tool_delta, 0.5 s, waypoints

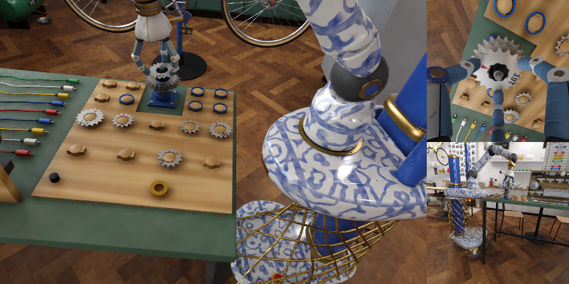R -111 425 708, 13 99 5, -11 6 -99, 62, tips 0 -36 147, 34 21 147, -35 21 146. Base. Camera 1401, 5 71 70, 100 -8 0

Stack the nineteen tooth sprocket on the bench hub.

R501500506493486500485t500509497i489493497m510494498 B500500500
